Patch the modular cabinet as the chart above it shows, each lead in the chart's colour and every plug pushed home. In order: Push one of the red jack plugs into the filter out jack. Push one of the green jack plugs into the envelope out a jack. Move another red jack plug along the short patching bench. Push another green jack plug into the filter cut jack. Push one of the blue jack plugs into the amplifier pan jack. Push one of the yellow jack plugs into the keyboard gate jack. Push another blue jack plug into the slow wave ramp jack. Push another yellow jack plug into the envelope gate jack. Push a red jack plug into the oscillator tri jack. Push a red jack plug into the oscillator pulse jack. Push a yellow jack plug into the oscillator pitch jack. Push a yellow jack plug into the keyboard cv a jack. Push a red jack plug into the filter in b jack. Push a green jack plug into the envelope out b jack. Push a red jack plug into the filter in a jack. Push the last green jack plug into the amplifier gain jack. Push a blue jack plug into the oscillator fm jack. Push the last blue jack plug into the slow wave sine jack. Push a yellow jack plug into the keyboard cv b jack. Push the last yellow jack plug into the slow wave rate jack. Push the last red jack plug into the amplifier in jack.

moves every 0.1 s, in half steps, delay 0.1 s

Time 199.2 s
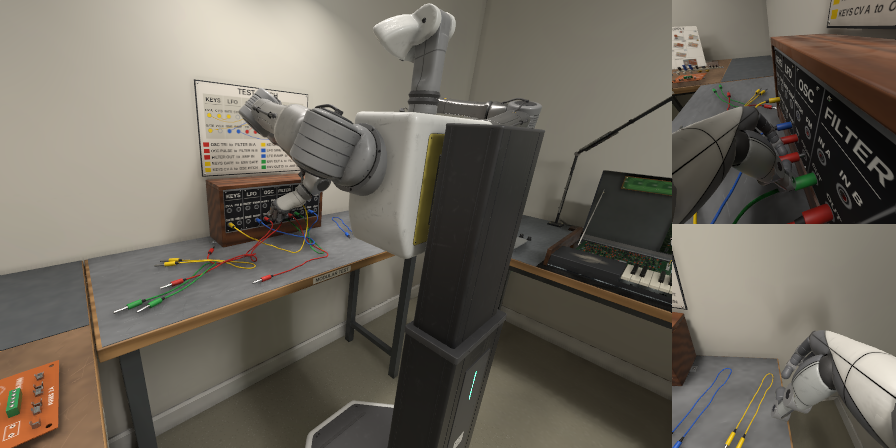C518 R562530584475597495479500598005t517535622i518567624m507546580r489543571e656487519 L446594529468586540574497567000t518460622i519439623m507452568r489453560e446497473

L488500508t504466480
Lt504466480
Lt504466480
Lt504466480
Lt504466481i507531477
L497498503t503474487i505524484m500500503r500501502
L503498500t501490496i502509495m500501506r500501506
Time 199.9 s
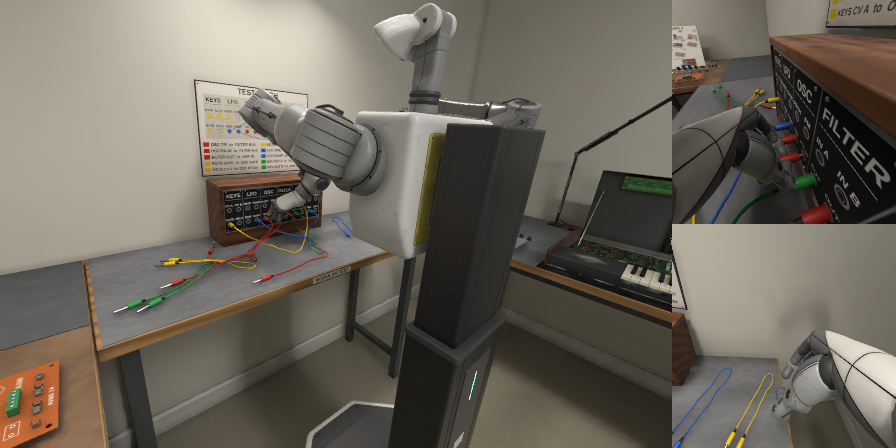C518 R562530584475597495479500598005t517535622i518567624m507546580r489543571e656487520 L446594529468586540574496567000t518460622i519439623m507452568r489453560e446497473

L505498497500502500500t499502500i499497500m499501511r500504508
L507498492500506500500t499504500i499496500r500503508
L509500484500506500500t499505500i499497500m500500503r500501505
L511502478m500500502r500499503
L510502479t499503500m500500502
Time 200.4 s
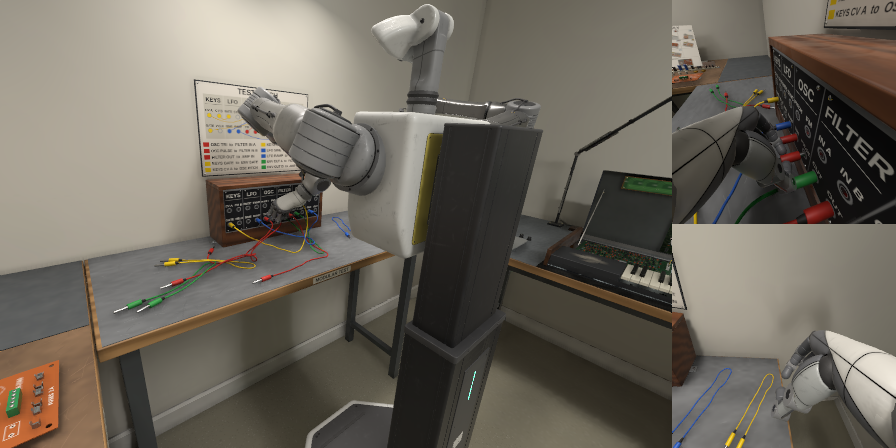C518 R561531584475597494479500598005t517535622i518567624m507546580r489543571e656487519 L447594529469586542576496565003t517463622i519434624m507453578r489457570e446496473

L508502485t500501500r500500501
L504500490t500499500
Li500501500
hold
hold
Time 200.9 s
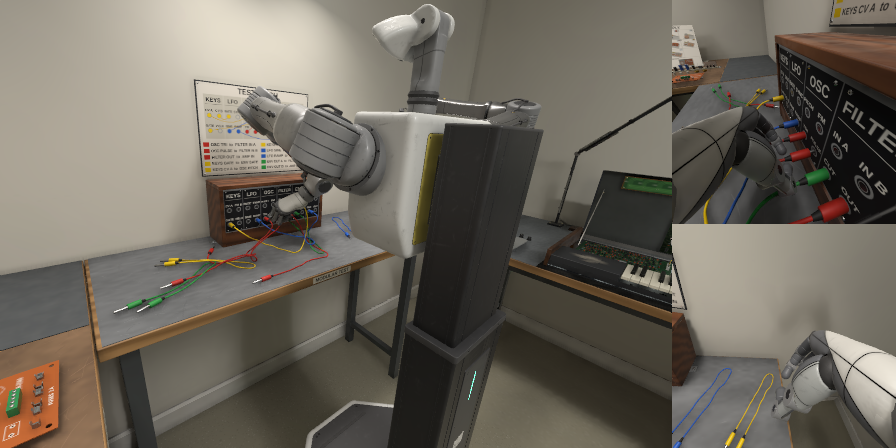C518 R562530584475597494479500598005t517535622i518567624m507546580r489543571e656487519 L449594526469586541576496564005t517465622i519434624m507453580r489457572e446496472

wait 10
Li500501500
Lt500496500i500504500
Lt501495500i501505500
Li501505500
Lt501495500i501505500
Lt501495500i500505500
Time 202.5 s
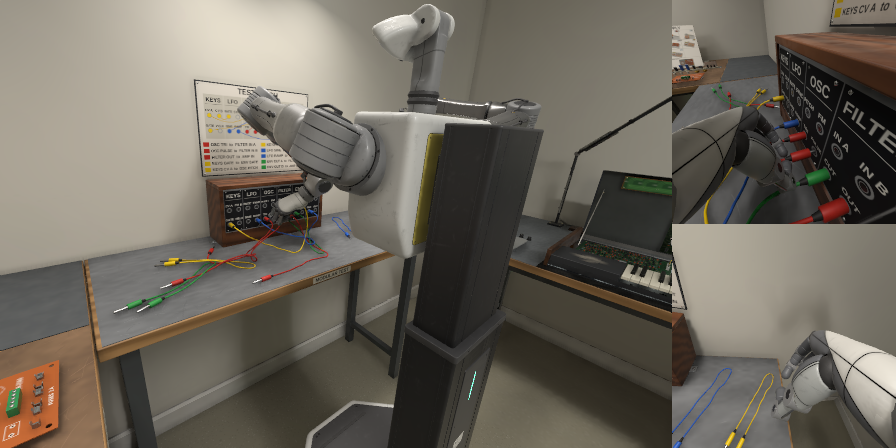C518 R562530584475597494479500598005t517535622i518567624m507546580r489543571e656487519 L449594526469586541576496565000t518461622i519438624m507453580r489457572e446496472

Lt500499500i500503500
Lt501494498i501507497m500500499r500500499
L500500497t502486494i503514492m500500497r500500497
Lt502479490i504520487m500500496
Lt503479491r500500497
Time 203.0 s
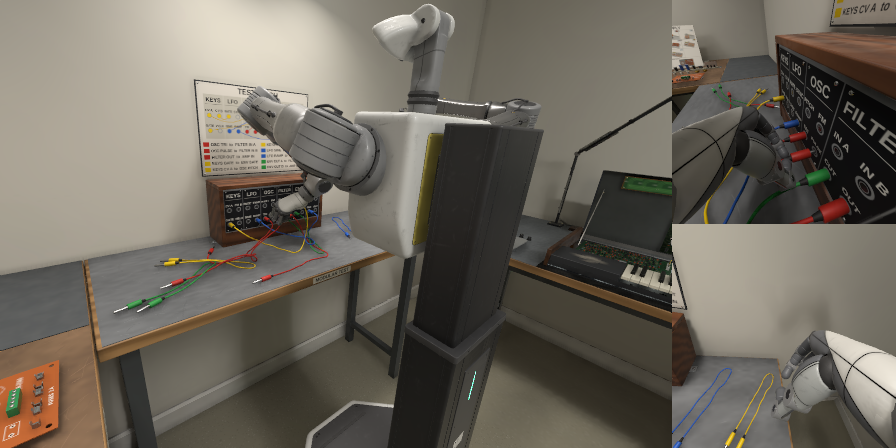C518 R562530584475597494479500598005t517535622i518567624m507546580r489543571e656487519 L449594525469586541576496565000t518458623i521441624m507453579r489457570e446496472

L495498503t502480491m500500497r500500497
L491498508t502480491m500500497r500500497
L487498512t502480491m500500497r500500497
L484500515t502480491m500500497r500500497
L483500517t502480491m500500497r500499497
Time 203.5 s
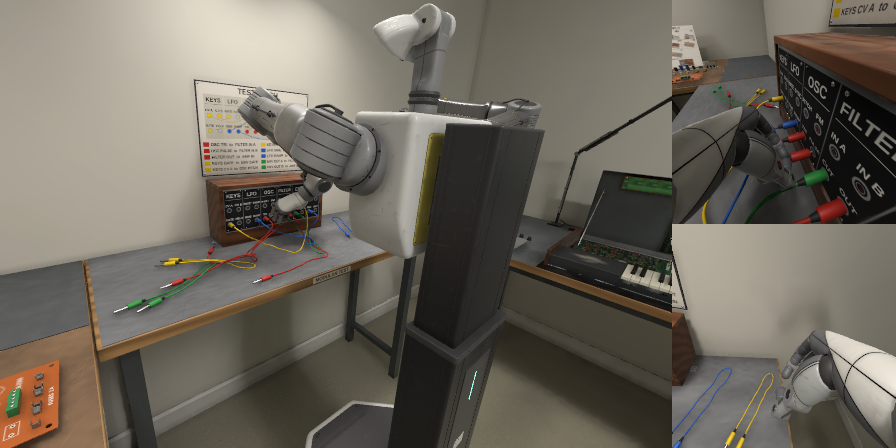C518 R562530584475597495479500598005t517535622i518567624m507546580r489543571e656487519 L448594526469586541576496565000t518458622i520442623m507453573r489456566e446496472

L483500517t502480491m500500497r500499497
L483498517t502480491i504518489m500500497
L480500517t502480491m500499498r500499498
L480500517t502480491m500499498
Lt502480491m500499499r499499499
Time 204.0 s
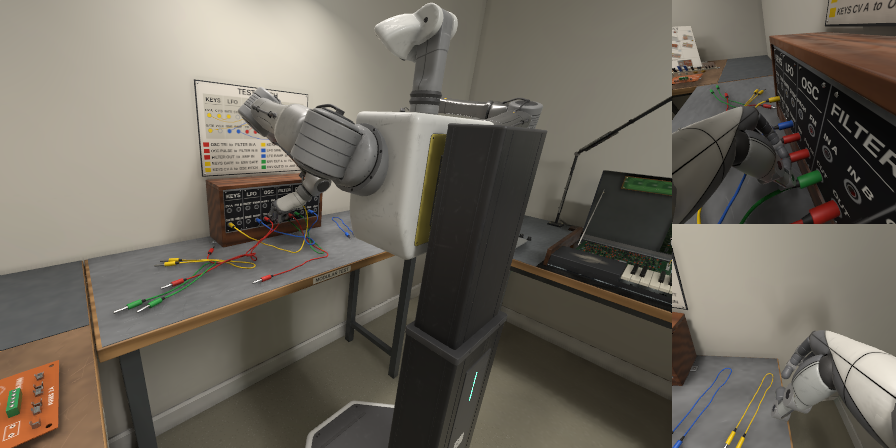C518 R562530583474597495479500598005t517535622i518567624m507546580r489543571e656487520 L447594528470586541576496564000t518458622i519442623m507453569r489455562e446497472

Lt502480491m500499499r499498499
Lt502480491
Lt502480491
R488498495 L488498511t502484493i503515492m500500502r500501501
R476496487 L499498504500500500500t500494497i501504497r501503506
R459498474499502502500 L503498500t499504500i499494500m500503508r501502506
R444502461 L503496500t499507500i499492500m500501506r501503508
